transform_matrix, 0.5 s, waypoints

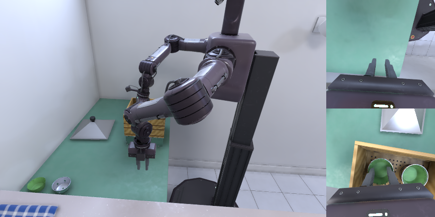R 480 76 179, 23 13 -96, 49 -87 0, 35. L 315 370 105, 0 0 -100, -97 -26 0, 25. Base. Camera 65 900 715, 26 -84 -47, -95 -32 3
right matrix: 0.837 0.495 0.233 0.480 0.476 -0.869 0.134 0.076 0.268 -0.002 -0.963 0.179; gripper: 0.035
left matrix: 0.259 -0.966 0.000 0.315 -0.966 -0.259 -0.001 0.370 0.001 0.000 -1.000 0.105; gripper: 0.025
base: 0.000 0.000 0.000

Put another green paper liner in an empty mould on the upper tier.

right matrix: 0.837 0.496 0.231 0.480 0.478 -0.868 0.133 0.076 0.267 -0.001 -0.964 0.168; gripper: 0.025
left matrix: 0.259 -0.966 0.001 0.315 -0.966 -0.259 -0.001 0.370 0.001 0.000 -1.000 0.105
